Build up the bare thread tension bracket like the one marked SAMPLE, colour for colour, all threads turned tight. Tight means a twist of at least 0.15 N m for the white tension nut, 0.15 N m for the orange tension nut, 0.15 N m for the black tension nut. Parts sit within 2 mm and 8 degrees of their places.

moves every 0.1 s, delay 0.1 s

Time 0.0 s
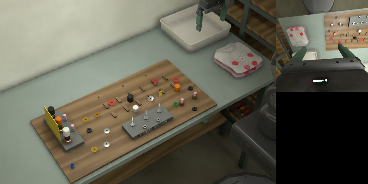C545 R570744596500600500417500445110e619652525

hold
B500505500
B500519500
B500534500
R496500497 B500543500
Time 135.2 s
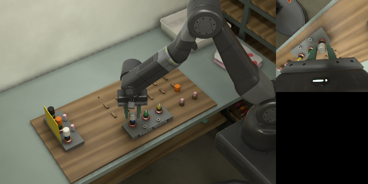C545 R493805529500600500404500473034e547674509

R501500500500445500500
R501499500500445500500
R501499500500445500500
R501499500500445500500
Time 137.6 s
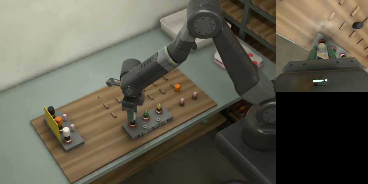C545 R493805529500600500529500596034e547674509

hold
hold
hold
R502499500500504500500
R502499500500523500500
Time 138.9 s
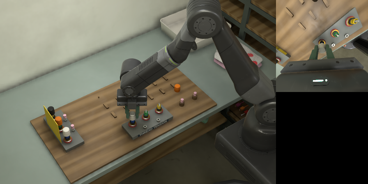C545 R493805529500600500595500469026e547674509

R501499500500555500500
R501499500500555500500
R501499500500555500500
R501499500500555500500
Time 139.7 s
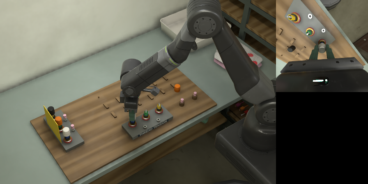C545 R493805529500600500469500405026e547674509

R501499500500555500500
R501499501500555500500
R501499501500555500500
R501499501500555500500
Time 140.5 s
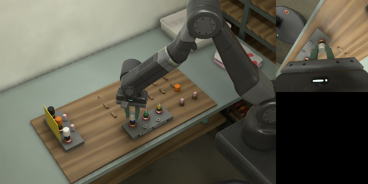C545 R493805529500600500413500549026e547674509

R501499501500555500500
R501499501500555500500
R501499501500552500500
R502499500500532500500
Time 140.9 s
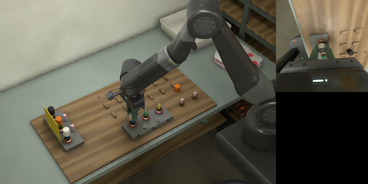C545 R493805529500600500476500597026e547674509

R502499500500511500500
hold
hold
R502499500500500500510
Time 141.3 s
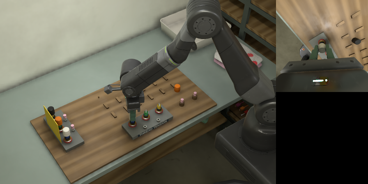C545 R493805529500600500486500599026e547674509

R502499500500500500509
hold
hold
R500500500500496500500
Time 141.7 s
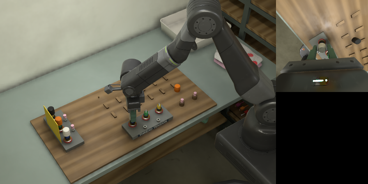C545 R493805529500600500485500599035e547674509

R500500500500477500500
R501499500500456500500
R502499500500447500500
R501499500500445500500
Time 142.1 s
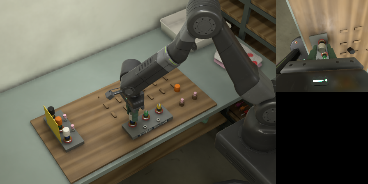C545 R493805529500600500429500570035e547674509

R501499500500445500500
R501499500500445500500
R501499500500445500500
R501499500499445500500
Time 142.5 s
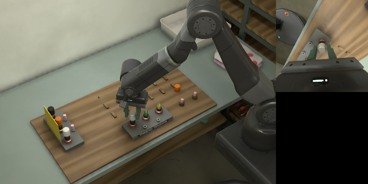C545 R493805529500600500400500494035e547674509

R501500500499445500500
R501500500500445500500
R501499500500445500500
R501499500500445500500
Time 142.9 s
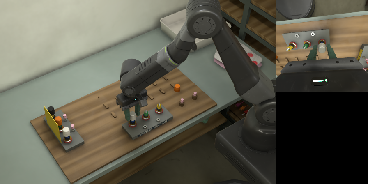C545 R493805529500600500438500422035e547674509

R501499500500445500500
R501500500500445500500
R501499500500445500500
R501499500500445500500
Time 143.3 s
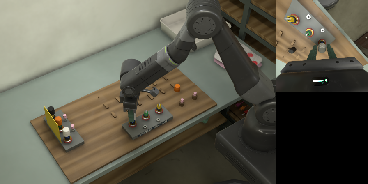C545 R493805529500600500506500400035e547674509

R501499500500445500500
R501500500500445500500
R501499500500445500500
R501499500500445500500
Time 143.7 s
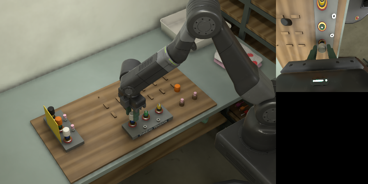C545 R493805529501600500578500437035e547674509

R501499500500445501500
R501500500500445501500
R502499500500445500500
R501499500500444499500
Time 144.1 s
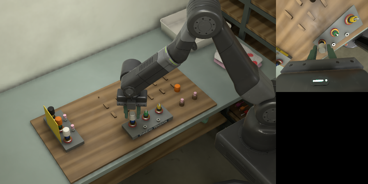C545 R493805529500600500597500526035e547674509

R501499500500445500500
R501500500500445500500
R501499500500445500500
R501499500500449500500
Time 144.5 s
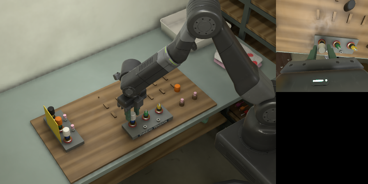C545 R493805529500600500546500589035e547674509

R501499500500468500500
hold
R501499500499498500500
R501499500499500500481
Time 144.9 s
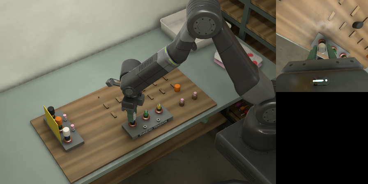C545 R493805529500600500528500596035e547674509

hold
hold
hold
hold
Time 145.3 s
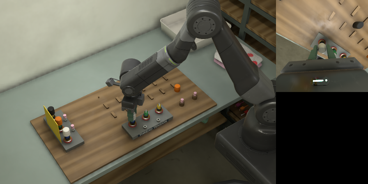C545 R493805529501600500529500596026e547674509

hold
R501500500500504501500
R501500500501523501500
R501500500500544500500
R501500500500553500500
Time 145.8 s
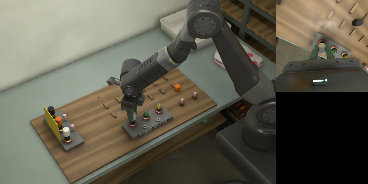C545 R493805529500600500551500586026e547674509

R501500500500554500500
R501500500500555500500
R501500500500555500500
R501500500500555500500
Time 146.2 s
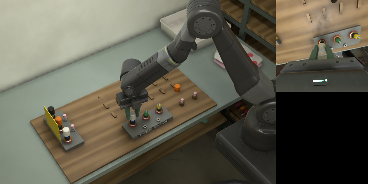C545 R493805529500600500598500521026e547674509

R501500500500555500500
R501500500500555500500
R501500500500555500500
R501500500500556500500
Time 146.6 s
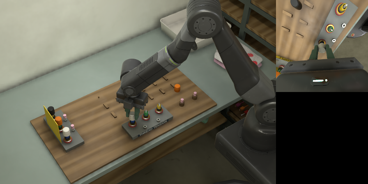C545 R493805529500600500575500434026e547674509

R501500500500556500500
R501500500500555500500
R501500500500555500500
R501500500500555500500
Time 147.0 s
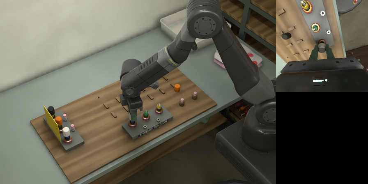C545 R493805529500600500500500400026e547674509

R501500500500555500500
R501500500500555500500
R501500500500555500500
R501500500500555500500
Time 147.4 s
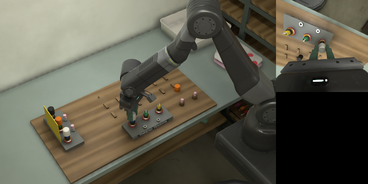C545 R493805529500600500434500425026e547674509

R501500500500555500500
R501500501500555500500
R501500501500555500500
R501500501500555500500
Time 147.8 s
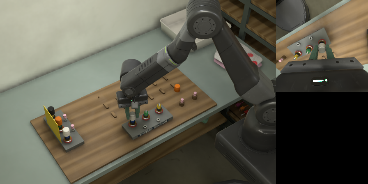C545 R493805529500600500400500499026e547674509

R501500500500555500500
R501500500500555500500
R501500500500555500500
R501500500500556500500
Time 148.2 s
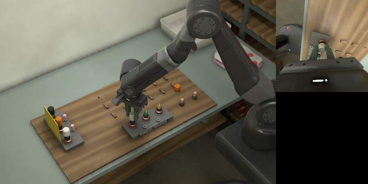C545 R493805529500600500440500580026e547674509

R501500500500552500500
R501500500500532500500
R501500500500511500500
hold
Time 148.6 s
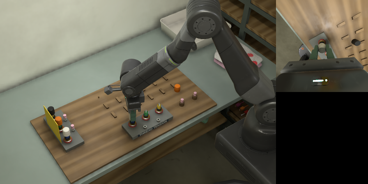C545 R493805529500600500485500599026e547674509

hold
R501500500500500500510
R501500500500500500509
hold
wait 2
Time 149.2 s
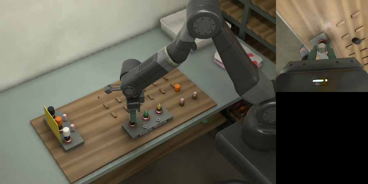C545 R493806529500600500486500599036e547674509

hold
R501499500500487500500
R501499500500465500500
R501499500500450500500
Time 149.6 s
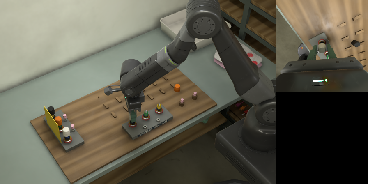C545 R493806529500600500453500588035e547674509

R501499500500446500500
R501499500500445500500
R501499500500445500500
R501499500500445500500
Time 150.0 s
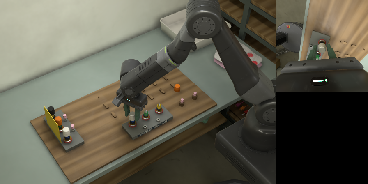C545 R493805529500600500403500525035e547674509

R501500500500445500500
R502500500499445500500
R502499500499445500500
R501499501500445500500
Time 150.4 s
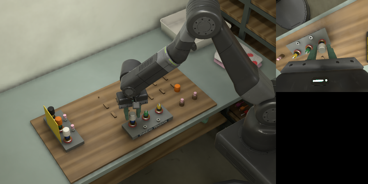C545 R493806529500600500411500454035e547674509

R501499500500445500500
R501499500500445500500
R501499500500445500500
R501500500500445500500
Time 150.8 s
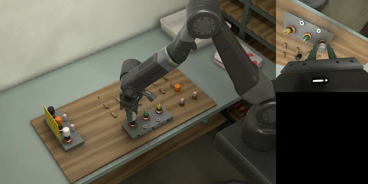C545 R493806529500600500485500401035e547674509

R501500500500445500500
R501499500500445500500
R501499500500445500500
R501499500500445500500
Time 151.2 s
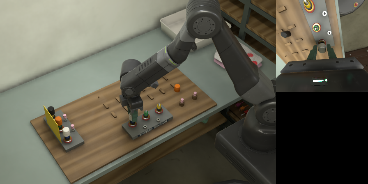C545 R493806529500600500555500416035e547674509

R501499500500445500500
R501499500500445500500
R501500500500445500500
R501500500500445500500
